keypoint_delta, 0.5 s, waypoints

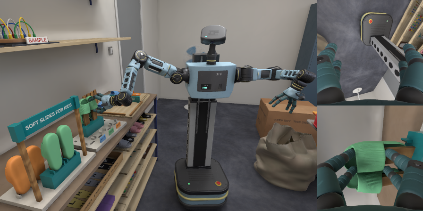R -397 406 1067, -91 25 33, 25 97 -4, 51, tips 19 -33 131, 19 34 131, -19 33 131, -19 -33 131. L 768 456 1099, -37 92 13, -93 -36 -8, 112, tips 19 66 131, 19 -66 131, -19 -66 131, -19 66 131. Base. Camera 594, -1 37 93, 100 2 0

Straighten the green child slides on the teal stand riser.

R500501500498493500502507499t500495500i500504500m500505500r500495500 L500500500500500500500500500 B500500500
